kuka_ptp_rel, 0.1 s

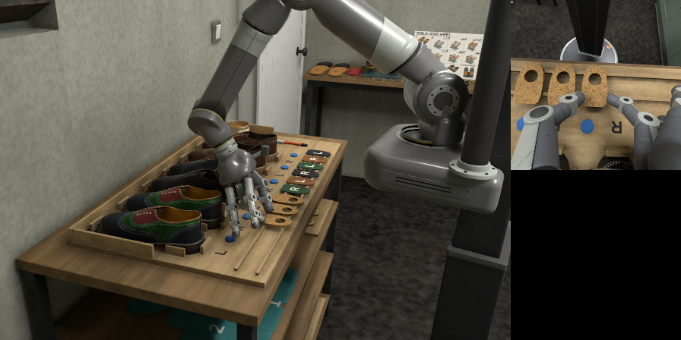R joints -27 48 -8 104 -9 74 -111, 411 157 54, -54 -11 -84, -20 98 0, 38, tips 0 -32 176, 30 124 157, 0 29 178, -30 122 160. Torso joints 852. Base. Camera -135 1151 641, 46 -80 -39, -86 -50 2

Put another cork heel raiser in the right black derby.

PTP_REL {A1 0.02, A2 0.07, A3 0.01, A4 -0.05, A5 0.01, A6 -0.04, A7 0.00}
GRIP(38.1)
